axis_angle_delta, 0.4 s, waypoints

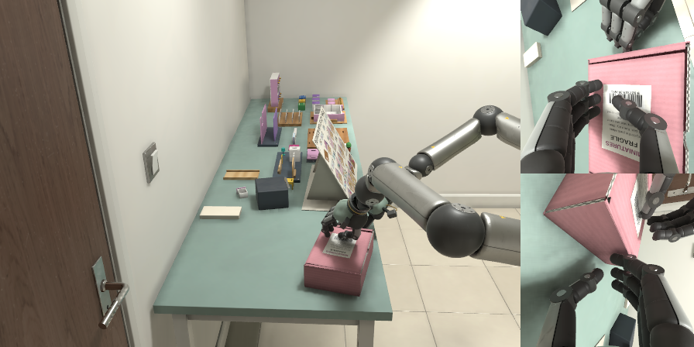R 689 -86 47, 59 65 -47, 32 35 88, 10, tips 0 -15 145, 23 13 147, 0 13 147, -23 13 147. L 695 26 95, 46 -38 -81, -87 2 -50, 15, tips 0 16 144, 23 -16 147, 0 -17 147, -23 -17 147. Base. Camera 383 1215 814, 38 -83 -40, -92 -40 -5

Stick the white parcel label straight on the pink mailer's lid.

right position: 0.0 0.0 -0.1; gripper: 1.0; thumb: 0.0 0.0 0.0; index: 0.0 0.1 0.0; middle: 0.0 0.1 0.0; ring: 0.0 0.1 0.0
left position: 0.1 -2.4 0.4; rotation: -0.47 0.87 -0.14 0.1; gripper: 2.4; thumb: 0.0 0.8 0.3; index: 0.0 0.0 0.0; middle: 0.0 0.0 0.0; ring: 0.0 0.0 0.0
base: 0.0 0.0 0.0
